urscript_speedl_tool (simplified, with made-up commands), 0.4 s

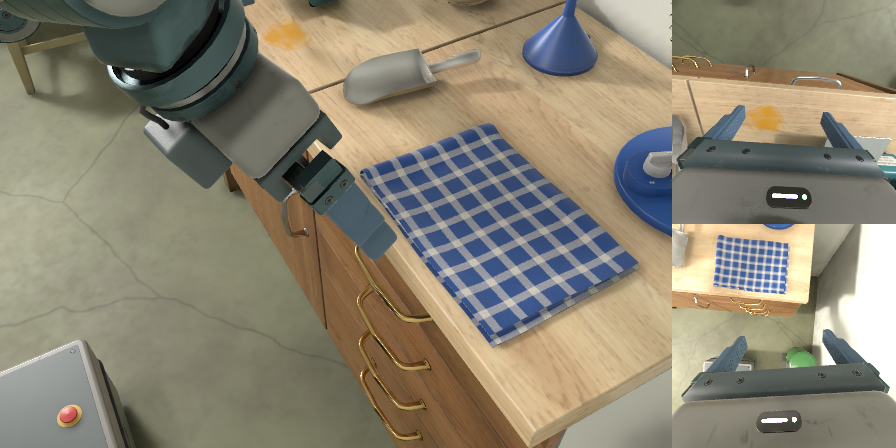R -28 301 300, 39 90 20, 60 -8 -80, 110. L -192 530 1000, 0 100 0, -46 0 89, 110. Camera 1452, -4 75 66, 100 5 0

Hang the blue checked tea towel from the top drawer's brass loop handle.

right: speedl(in_tool([-0.031, -0.007, 0.066, 0.00, 0.00, 0.00]), a=5)
right: rq_move(0)
left: speedl(in_tool([-0.001, 0.000, 0.073, 0.00, 0.00, 0.00]), a=5)
left: rq_move(0)
